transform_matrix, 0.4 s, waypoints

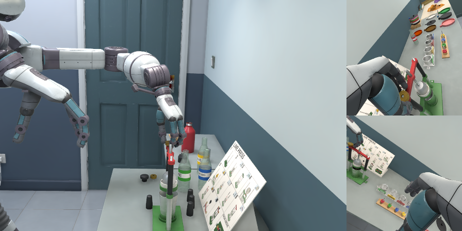R 432 -542 445, 0 0 -100, 100 0 0, 119, tips 21 -14 152, 30 130 154, 6 130 155. L 729 -100 292, 0 0 -100, -58 82 0, 34, tips 22 -31 153, 30 -85 154, 6 -85 154. Base. Camera 658 -1318 702, 7 97 -25, 100 -6 4
right matrix: -0.001 1.000 0.000 0.432 1.000 0.001 0.000 -0.542 0.000 0.000 -1.000 0.445; gripper: 0.119; thumb: 0.021 -0.014 0.152; index: 0.030 0.130 0.154; middle: 0.006 0.130 0.155
left matrix: -0.817 -0.576 -0.002 0.729 -0.576 0.817 0.002 -0.100 0.001 0.002 -1.000 0.292; gripper: 0.034; thumb: 0.022 -0.031 0.153; index: 0.030 -0.085 0.154; middle: 0.006 -0.085 0.154
base: 0.000 0.000 0.000

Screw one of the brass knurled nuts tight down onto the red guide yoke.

left matrix: -0.706 -0.708 -0.001 0.729 -0.708 0.706 -0.001 -0.100 0.002 0.000 -1.000 0.293; gripper: 0.021; thumb: 0.022 -0.033 0.153; index: 0.030 -0.075 0.154; middle: 0.006 -0.078 0.154
